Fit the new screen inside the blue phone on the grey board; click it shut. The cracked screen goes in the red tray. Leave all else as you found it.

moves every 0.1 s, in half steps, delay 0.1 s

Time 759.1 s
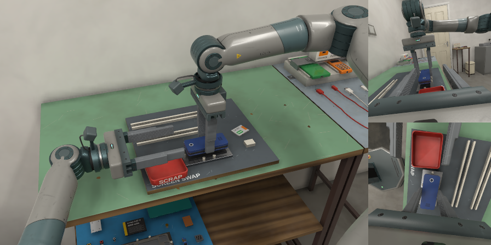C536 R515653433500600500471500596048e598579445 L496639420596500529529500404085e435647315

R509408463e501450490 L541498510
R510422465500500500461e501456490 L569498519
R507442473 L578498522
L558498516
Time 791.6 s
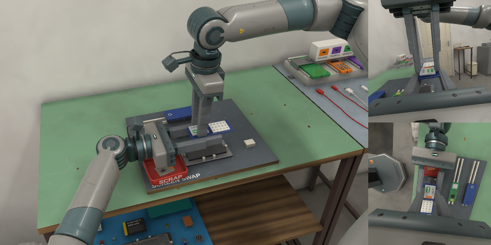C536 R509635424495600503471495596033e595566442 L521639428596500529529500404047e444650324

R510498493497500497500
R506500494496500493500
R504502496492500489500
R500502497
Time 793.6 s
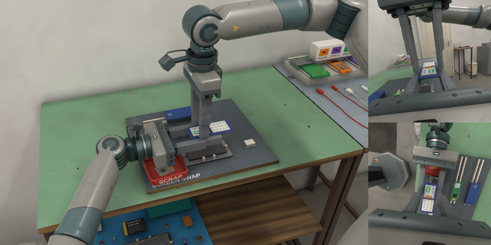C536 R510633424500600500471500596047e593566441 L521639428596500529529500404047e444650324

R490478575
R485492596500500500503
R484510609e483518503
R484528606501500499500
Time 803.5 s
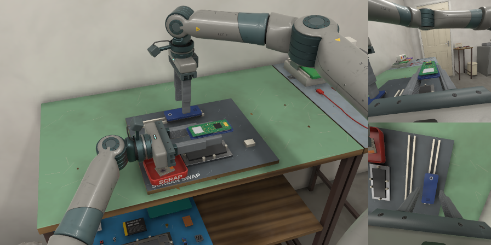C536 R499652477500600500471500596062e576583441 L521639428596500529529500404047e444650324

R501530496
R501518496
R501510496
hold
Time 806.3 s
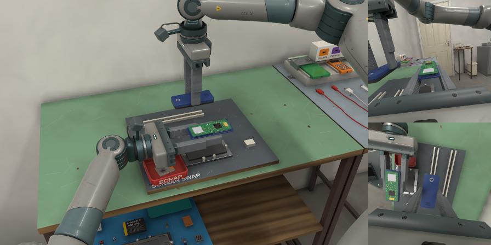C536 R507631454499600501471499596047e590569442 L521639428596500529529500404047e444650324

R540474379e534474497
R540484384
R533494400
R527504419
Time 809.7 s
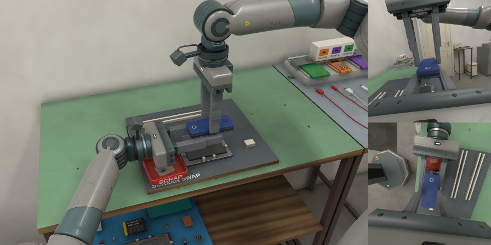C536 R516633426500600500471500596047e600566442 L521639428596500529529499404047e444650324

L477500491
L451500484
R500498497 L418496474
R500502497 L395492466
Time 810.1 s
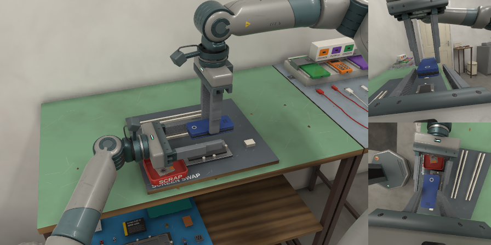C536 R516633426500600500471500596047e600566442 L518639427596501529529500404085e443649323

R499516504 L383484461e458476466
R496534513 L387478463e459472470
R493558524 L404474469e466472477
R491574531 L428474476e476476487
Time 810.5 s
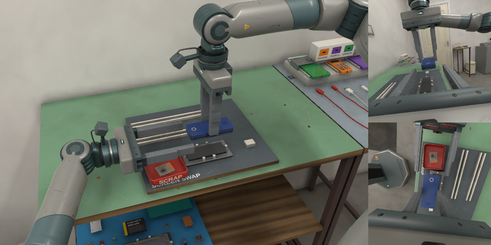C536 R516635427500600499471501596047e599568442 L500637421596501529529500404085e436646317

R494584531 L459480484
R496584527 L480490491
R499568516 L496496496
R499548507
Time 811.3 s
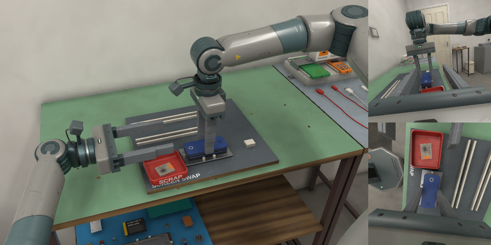C536 R514656433500600500471500596047e598579445 L490634418596500529529500404085e432643314

hold
hold
hold
R500498497500500500517
hold
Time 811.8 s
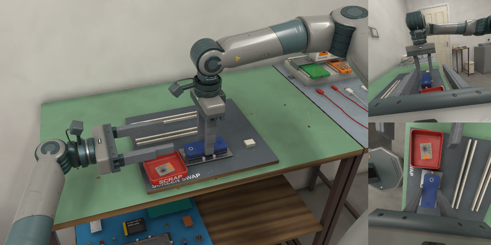C536 R514657433500600500471500596047e598579445 L490634418596500529529500404085e432643314

hold
R501498499
R501496499
R501480499
R501456499500500500511
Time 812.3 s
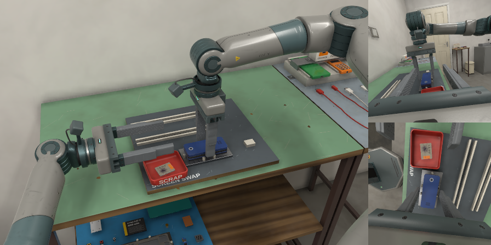C536 R514656433500600500471500596064e598579445 L490634418596500529529500404085e432643314

R501424499
R501402499500500500515e497446489
R501392496e499444487
R501394496
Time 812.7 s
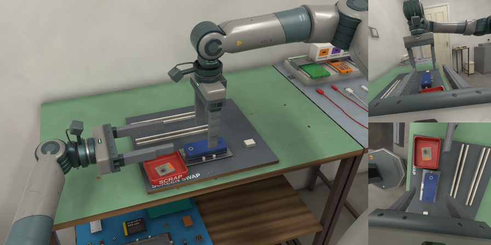C536 R514644434500600499471500596089e599574444 L490634418596500529529500404085e432643314

R500412497
R501436499
R501462499
hold
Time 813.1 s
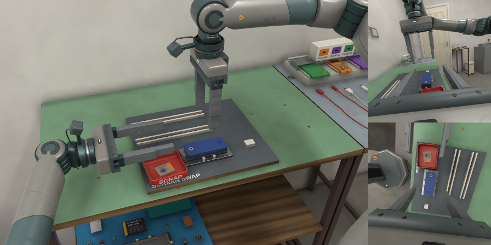C536 R514630433500600499471500596089e599566442 L490634418596500529529500404085e432643314

hold
hold
hold
hold
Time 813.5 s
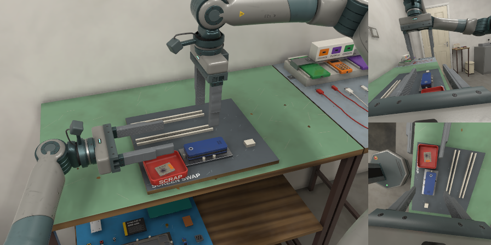C536 R514629433500600499471501596089e599566442 L490634418596500529529500404085e432643314

hold
hold
hold
hold
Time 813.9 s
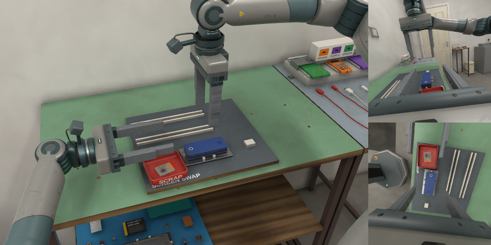C536 R514629433500600499471501596089e599566442 L490634418596500529529500404085e432643314

hold
hold
hold
hold
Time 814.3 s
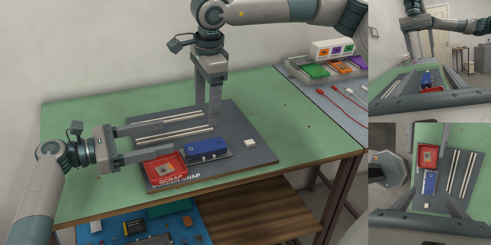C536 R514629433500600499471501596089e599566442 L490634418596500529529500404085e432643314

done
